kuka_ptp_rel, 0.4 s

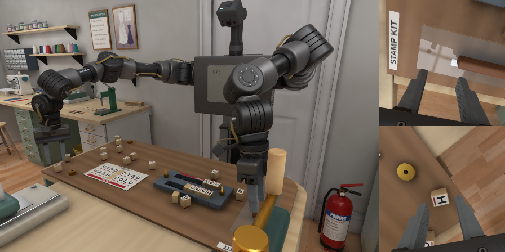R joints 103 32 -134 41 -69 33 -137, 650 -514 64, 5 -2 -100, 86 -51 5, 36. L joints 109 7 -133 63 -67 28 -132, 659 214 87, 4 14 -99, -99 13 -3, 40. Torso joints 721. Base. Camera 1159 269 433, -86 -40 -30, -41 91 -2

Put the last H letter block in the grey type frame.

R: PTP_REL {A1 -1.30, A2 0.44, A3 0.81, A4 0.47, A5 1.07, A6 -1.10, A7 0.88}
